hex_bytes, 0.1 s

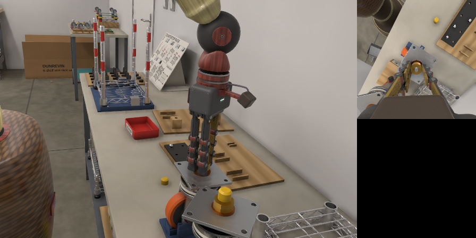R 80 354 636, -1 100 0, 57 0 82, 32. Base. Camera 542, 3 38 93, 100 -7 0

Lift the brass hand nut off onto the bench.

7FF8027F28067FB74AD18800800800
